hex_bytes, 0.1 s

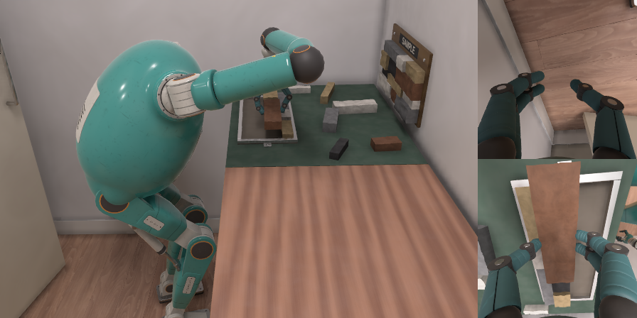R 93 601 1422, 0 100 0, -100 0 4, 50, tips 0 -33 145, 12 34 147, -12 34 147. L -503 1236 1741, -4 100 6, -27 5 -96, 40, tips 0 29 146, 12 -28 147, -12 -28 147. Base. Camera 1484, -2 49 87, 100 3 0

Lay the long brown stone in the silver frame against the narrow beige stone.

80684C81B8158017D7B93800800800800800800800800800800800800800800800AE3800800800800800800800800800800800800
